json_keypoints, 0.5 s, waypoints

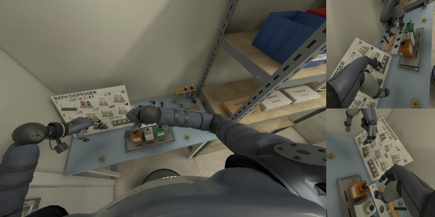R 418 64 207, 4 2 -100, 77 63 5, 14, tips 15 26 125, 15 68 125, 7 43 74, -10 40 66, -21 39 60. L 411 275 216, 0 0 -100, -71 71 0, 62, tips 15 -8 125, 24 -85 125, 6 -85 125, -10 -40 66, -21 -39 60. Base. Camera 120 -16 739, 56 -13 -82, -23 -97 0
{"right": {"points": [413.5, 61.2, 326.9, 405.2, 53.0, 206.3, 431.7, 74.6, 207.8], "thumb": [14.8, 26.2, 124.6], "index": [14.9, 67.6, 125.4], "middle": [6.7, 43.2, 73.8], "ring": [-9.8, 40.1, 65.9], "little": [-21.3, 39.1, 59.6]}, "left": {"points": [410.4, 275.5, 335.7, 381.8, 304.0, 215.5, 439.8, 246.3, 215.8], "thumb": [15.1, -8.2, 124.5], "index": [24.2, -85.2, 125.4], "middle": [6.3, -84.9, 125.2], "ring": [-10.3, -40.2, 66.4], "little": [-21.4, -39.1, 59.8]}, "base": [0.0, 0.0, 0.000]}

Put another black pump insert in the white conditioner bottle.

{"right": {"points": [520.3, -97.4, 336.8, 506.0, -99.7, 216.5, 540.3, -96.6, 217.3], "thumb": [14.9, 25.9, 124.6], "index": [14.8, 68.0, 125.3], "middle": [6.6, 43.4, 74.4], "ring": [-9.9, 40.2, 65.7], "little": [-21.3, 38.7, 59.0]}, "left": {"points": [410.5, 274.9, 335.9, 382.0, 303.3, 215.7, 439.8, 245.8, 216.0], "thumb": [15.0, -8.5, 124.5], "index": [24.2, -86.0, 125.4], "middle": [6.3, -84.8, 125.2], "ring": [-10.4, -40.3, 65.8], "little": [-21.1, -39.1, 60.0]}}
